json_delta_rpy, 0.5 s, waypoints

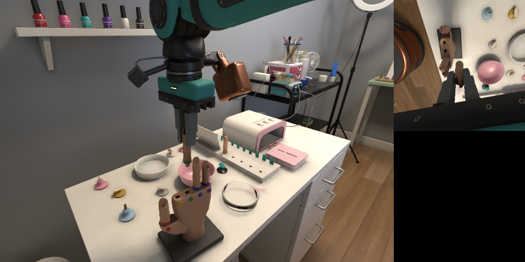R 734 -25 246, 0 0 -100, 100 2 0, 15. Camera 440 208 435, 68 -60 -42, -67 -74 -1

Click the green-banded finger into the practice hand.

{"arm": {"position": {"x": -38.1, "y": 30.7, "z": -7.7}, "rotation": {"roll": 0.4, "pitch": 0.2, "yaw": -9.7}, "grip": 0.00}}
